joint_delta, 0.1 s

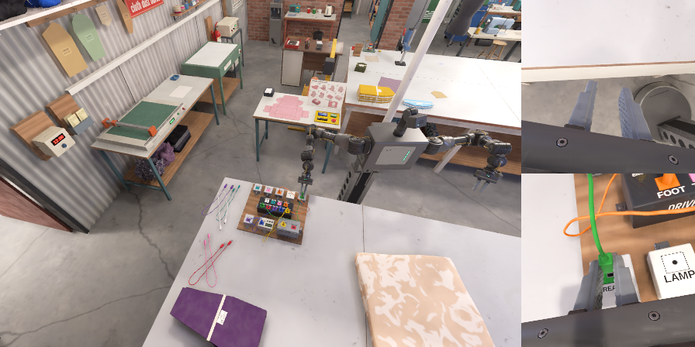R joints 105 143 -125 128 -27 -17 71, 224 -604 978, 71 -19 -68, -26 -97 0, 14. L joints 99 107 -74 127 -79 18 86, 335 523 1165, 46 -27 -85, -50 -87 0, 27. Torso joints 834. Base. Camera 1267 -906 2391, -66 -1 -75, -1 100 -1

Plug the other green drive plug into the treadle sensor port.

R506506494497505504490486
